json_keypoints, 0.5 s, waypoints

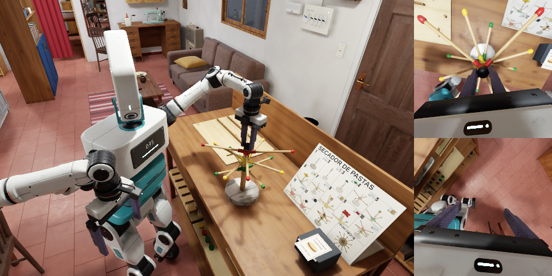R 295 -327 290, 0 0 -100, 0 -100 0, 128. L 473 262 300, 1 1 -100, 95 -31 0, 33. Base. Camera 737 -622 949, -39 73 -56, 88 47 1
{"right": {"points": [294.8, -327.2, 410.2, 294.8, -253.1, 290.3, 294.9, -401.1, 290.2]}, "left": {"points": [472.4, 260.5, 419.9, 498.6, 253.5, 300.0, 448.1, 270.2, 299.8]}, "base": [0.0, 0.0, 0.000]}

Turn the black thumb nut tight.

{"right": {"points": [294.8, -327.1, 410.3, 294.7, -253.0, 290.3, 294.8, -401.0, 290.2]}, "left": {"points": [473.3, 260.8, 419.9, 477.0, 238.3, 299.7, 470.2, 285.1, 300.0]}}
